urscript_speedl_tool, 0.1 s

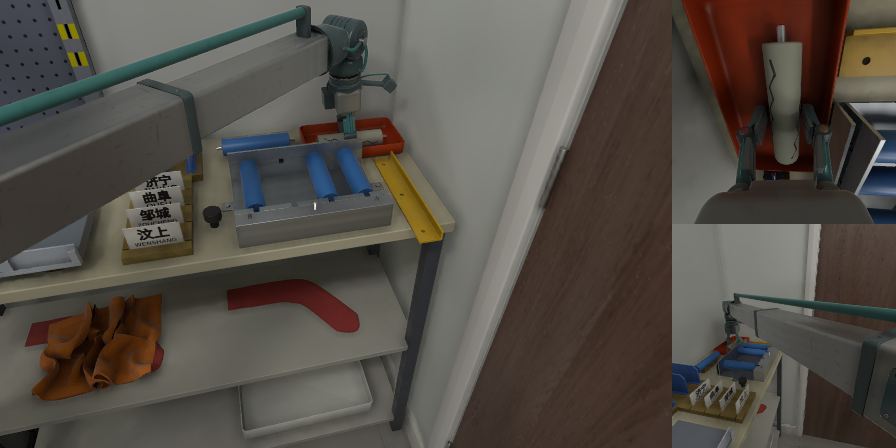R 29 502 881, 5 99 9, 23 8 -97, 45. Base. Camera 522, 1 65 76, 100 -1 0

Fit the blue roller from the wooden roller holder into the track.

speedl(in_tool([0.009, -0.009, -0.120, 0.00, 0.00, 0.00]), a=5)
rq_move(134)
set_base([0.000, 0.000, 0.00])
